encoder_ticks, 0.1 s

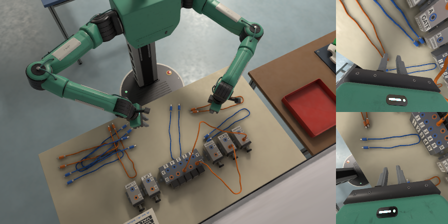R joints 113 62 -123 114 -74 50 -25, 552 -257 176, 16 40 -90, 93 -37 0, 24. L joints 83 28 -87 86 -91 88 100, 634 99 136, -6 -7 -100, 67 -75 1, 24. Torso joints 654. Base. Camera 1057 -387 1389, -38 19 -91, 46 89 -1
3331,2751,651,3345,1200,2621,1761,24,2991,2365,1062,3030,1008,3048,3186,24,654,0,0,2048

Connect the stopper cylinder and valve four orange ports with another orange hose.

3347,2779,651,3371,1195,2659,1749,24,2925,2406,1115,3066,1095,2987,3342,24,654,0,0,2048
